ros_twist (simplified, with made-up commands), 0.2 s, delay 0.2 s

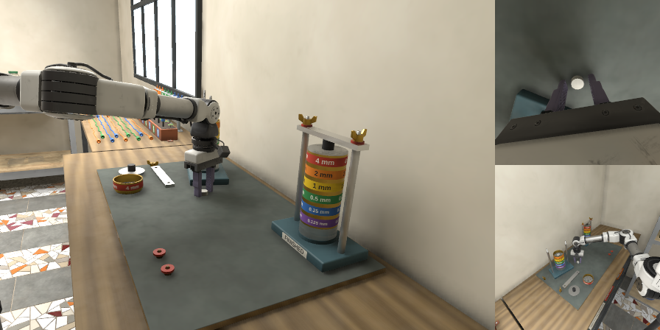R 784 13 887, 0 0 -100, -71 -70 0, 40. Base. Camera 698 -916 1264, 21 93 -30, 98 -20 5

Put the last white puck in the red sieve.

twist: {linear: {x: 0.000, y: 0.000, z: 0.000}, angular: {x: 0.00, y: 0.00, z: 0.00}}
gripper: {position: 0.000}
cmd_vel: {linear: {x: 0.000, y: 0.000}, angular: {z: 0.00}}
